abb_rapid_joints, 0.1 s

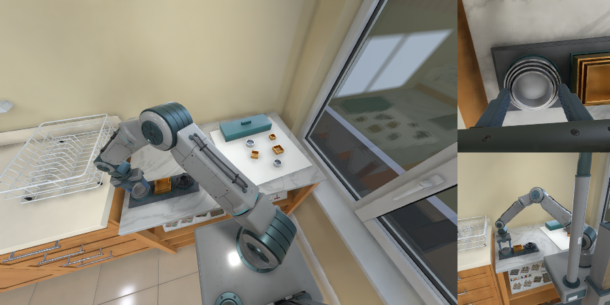R joints -36 51 24 85 -25 49 69, 431 458 69, 1 0 -100, 0 -100 0, 66. Torso joints 549. Base. Head -15 51. Camera -2 131 735, 61 -17 -77, -26 -96 0
MoveAbsJ [-35.7,50.5,24.1,85.3,-25.4,49.4,68.7], vmax, fine, tool0;
g_MoveTo 66.4;
Set_torso [549.2];
Set_base [0.0,0.0,0.0];
Set_head [-15.3,50.6];

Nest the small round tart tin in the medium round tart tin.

MoveAbsJ [-32.5,46.9,24.7,89.1,-24.5,49.1,66.4], vmax, fine, tool0;
Set_head [-15.2,50.5];
